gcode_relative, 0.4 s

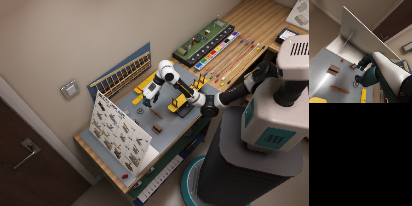R 523 -119 1060, 5 1 -100, 58 81 4, 21, tips 15 29 124, 24 64 126, 6 65 125, -10 40 66, -21 39 59. Base. Camera 300 541 2071, 17 -54 -82, -97 -24 -4

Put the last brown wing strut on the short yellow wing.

G91 G1 X52.5 Y37.1 Z-46.4 A-0.2 B2.4 C-2.2 S21.2
